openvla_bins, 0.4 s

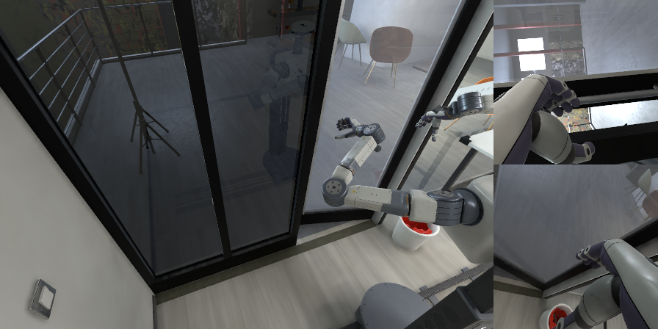R 846 -154 1125, 4 75 66, -5 -66 75, 96, tips 15 -12 123, 21 106 124, 4 106 125, -13 107 122, -28 104 102. L 479 -166 1239, -65 15 74, -44 72 -54, 54, tips 15 -13 124, 21 -81 125, 4 -81 125, -12 -82 122, -28 -84 109. Base. Camera 1915, -4 -75 -66

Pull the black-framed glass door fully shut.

128 128 128 128 128 128 255 128 128 128 128 128 128 128 128 128 128 128 128 128 128 128 128 96 183 150 112 179 143 128 128 128 128 128 128 128 128 128 128 128 128 128 128 128 128 128 128
